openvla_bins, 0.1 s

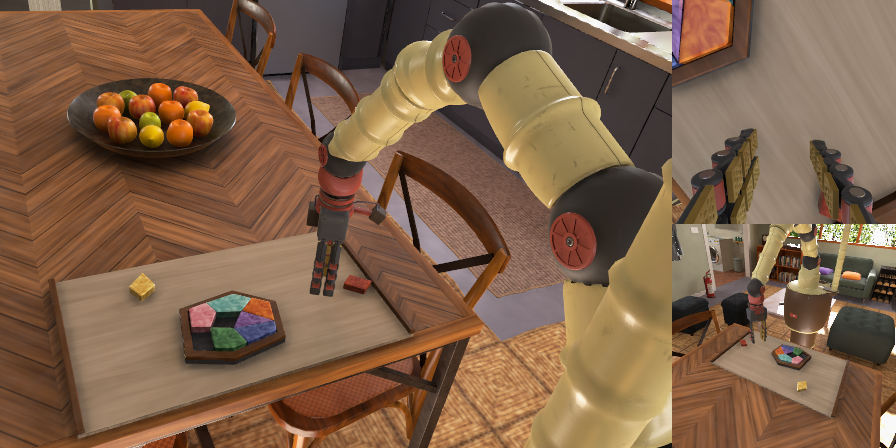R -25 103 1166, -14 81 58, 3 -58 82, 46. Camera 842, 13 -80 -58

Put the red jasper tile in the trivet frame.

142 124 136 127 136 135 90
